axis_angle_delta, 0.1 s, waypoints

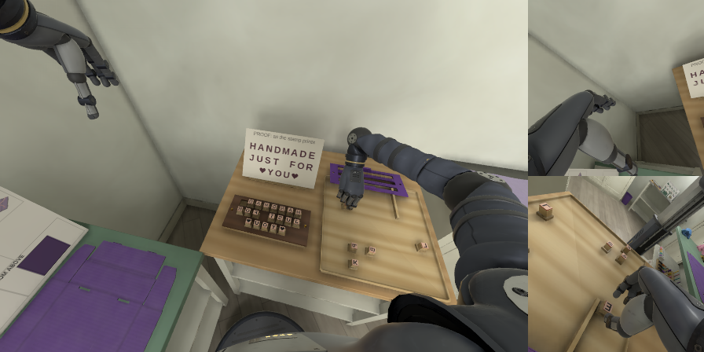R 449 -393 53, 0 0 -100, -93 37 0, 17, tips 15 25 124, 15 70 125, 6 43 74, -10 40 66, -22 39 59. L 537 202 474, 0 0 -100, -100 0 0, 96, tips 15 12 123, 21 -106 124, 4 -106 125, -13 -107 122, -28 -104 102. Base. Camera 125 -16 665, 63 -13 -77, -21 -98 0

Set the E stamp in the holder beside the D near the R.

right position: 0.0 0.0 -1.1; gripper: 1.3; thumb: 0.0 0.1 0.0; index: 0.0 -0.1 0.0; middle: 0.0 0.0 0.1; ring: -0.1 0.0 0.0; little: 0.0 0.0 -0.1
left position: 0.0 0.0 0.0
base: 0.0 0.0 0.0
